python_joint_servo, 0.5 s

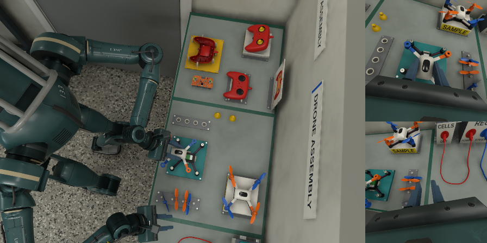R joints 77 71 -83 120 54 -53 -136, 516 -265 105, 67 17 -72, 26 -96 1, 25. L joints 77 16 -92 108 -150 91 91, 503 -8 71, 73 -1 -69, -2 -100 0, 36. Torso joints 319. Base. Camera 576 -263 1253, -6 31 -95, 98 18 -1
right.servo_j([1.343, 1.240, -1.445, 2.103, 0.950, -0.931, -2.369])
right.gripper.move(0.025)
left.servo_j([1.338, 0.277, -1.597, 1.886, -2.626, 1.581, 1.596])
left.gripper.move(0.036)
torso.move(0.319)
base.move(0.000, 0.000, 0.000)

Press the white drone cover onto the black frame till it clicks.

right.servo_j([1.341, 1.240, -1.446, 2.102, 0.948, -0.930, -2.368])
left.servo_j([1.344, 0.265, -1.607, 1.759, -2.620, 1.476, 1.548])
left.gripper.move(0.023)
